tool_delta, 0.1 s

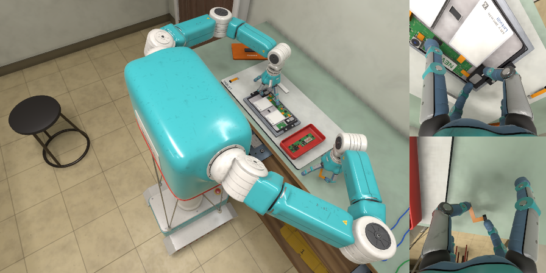R 485 850 366, 8 100 -2, 6 -2 -100, 39, tips 0 -26 123, 81 0 119, 0 26 124, -82 0 119. L 308 844 764, 0 100 1, -86 1 -52, 31, tips 0 22 122, 84 0 118, 0 -22 122, -81 0 119. Base. Camera 889, 2 85 52, 100 -3 0

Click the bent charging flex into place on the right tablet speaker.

R493476471499499506485t500517492i495500503m500475488r504500502 L500500502500500500510t500505501i510500492m500494501r489500492 B500500500
